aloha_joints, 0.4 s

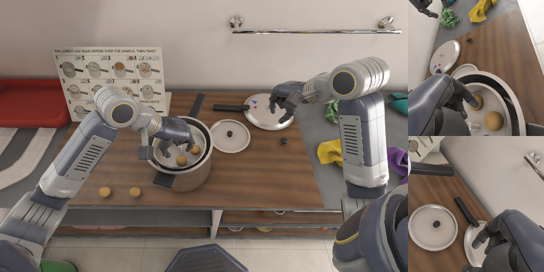R joints 60 43 -46 114 47 -100 -1, 458 -283 255, 0 0 -100, 97 26 0, 14, tips 15 26 125, 15 67 125, 7 44 74, -10 40 66, -21 39 60. L joints 29 46 -62 105 60 -89 -20, 412 19 195, -2 7 -100, -25 97 7, 28, tips 15 -17 125, 15 -77 126, 6 -43 74, -10 -40 66, -21 -39 60. Torso joints 642. Base. Head -9 54. Camera 105 -12 693, 57 -9 -82, -15 -99 0
[0.513, 0.809, -1.089, 1.826, 1.048, -1.550, -0.351, 0.29, 0.015, -0.017, 0.125, 0.015, -0.077, 0.126, 0.006, -0.043, 0.074, -0.010, -0.040, 0.066, -0.021, -0.039, 0.060, 1.055, 0.754, -0.801, 1.989, 0.820, -1.745, -0.012, 0.15, 0.015, 0.026, 0.125, 0.015, 0.067, 0.125, 0.007, 0.044, 0.074, -0.010, 0.040, 0.066, -0.021, 0.039, 0.060, 0.642, 0.000, 0.000, 0.000, -0.148, 0.951]

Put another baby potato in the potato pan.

[0.572, 0.961, -0.928, 1.972, 1.151, -1.718, -0.080, 0.31, 0.015, -0.016, 0.125, 0.015, -0.077, 0.126, 0.006, -0.044, 0.074, -0.010, -0.040, 0.065, -0.021, -0.039, 0.059, 1.055, 0.755, -0.800, 1.989, 0.821, -1.745, -0.011, 0.15, 0.015, 0.026, 0.125, 0.015, 0.067, 0.125, 0.007, 0.044, 0.074, -0.010, 0.040, 0.066, -0.021, 0.039, 0.060, 0.642, 0.000, 0.000, 0.000, -0.146, 0.951]
